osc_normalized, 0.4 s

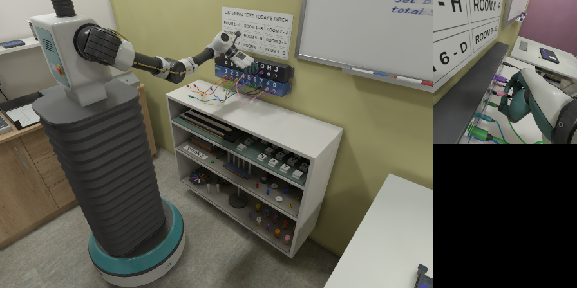R 687 -308 1036, 40 -10 -91, -2 -99 10, 0, tips 17 35 106, 19 55 108, 6 45 63, -10 43 56, -22 42 51. Base. Camera -396 -1081 1549, 59 56 -58, 68 -73 -3

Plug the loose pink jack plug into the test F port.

[0.024, 0.004, 0.000, 0.000, 0.000, 0.000, 1.00, 0.000, 0.000, 0.000, 0.000, 0.000, 0.000, 0.000, 0.000, 0.000, 0.000, 0.000, 0.000, 0.000, 0.000, 0.000, 0.000, 0.000, 0.000]
